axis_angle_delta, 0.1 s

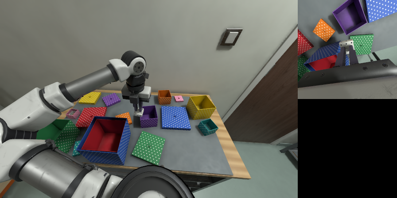R 577 82 209, 0 0 -100, -12 -99 0, 12. Base. Camera 252 7 587, 72 6 -69, 8 -100 0

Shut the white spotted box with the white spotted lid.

position: 1.4 5.6 0.5; rotation: 0.77 0.50 0.39 0.6; gripper: 0.0
base: 0.0 0.0 0.0
